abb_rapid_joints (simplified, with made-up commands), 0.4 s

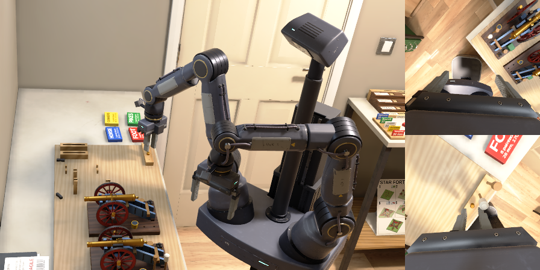R joints 67 -1 -33 113 4 48 -5, 10 -540 65, 0 0 -100, -99 13 0, 26. L joints -49 31 0 78 -13 86 51, 371 -65 251, 0 0 -100, 0 -100 0, 110. Torso joints 476. Base. Camera 1512 482 1208, -76 -41 -50, -54 83 14
T_ROB_R: MoveAbsJ [67.0,-1.2,-33.0,113.1,4.0,48.0,-4.9], v10, fine, tool0;
T_ROB_R: g_MoveTo 26.4;
T_ROB_L: MoveAbsJ [-48.8,30.9,-0.4,78.0,-13.0,86.5,50.9], v10, fine, tool0;
T_ROB_L: g_MoveTo 110.0;
Set_torso [476.3];
Set_base [0.0,0.0,0.0];

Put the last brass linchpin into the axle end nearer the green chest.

T_ROB_R: MoveAbsJ [67.5,2.8,-33.7,114.5,7.9,43.6,-8.4], v80, fine, tool0;
